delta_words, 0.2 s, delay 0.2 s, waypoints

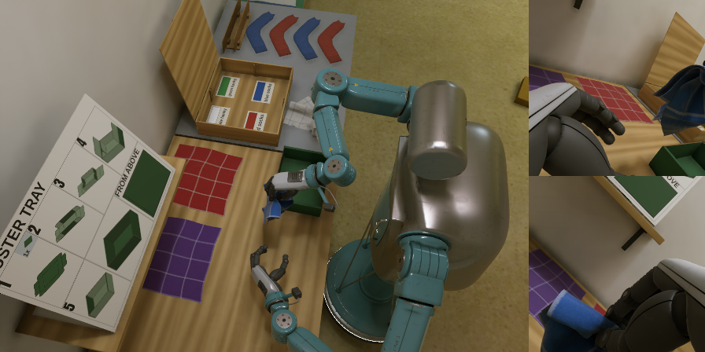R 25 1003 541, -34 94 4, -93 -34 11, 0, tips 16 36 124, 22 51 126, 7 50 126. L 26 1117 409, 37 34 86, 92 1 -40, 49, tips 15 -14 125, 21 -79 125, 4 -79 125. Base. Camera 1256, 0 85 52, 100 0 0

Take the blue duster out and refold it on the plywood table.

R up 1t502529487i497480490m498489494 L left 10 down 15 away 30 tipaway 10 ccw 4 tipright 4 close 12t500494499i500504500m500501500 B499500500
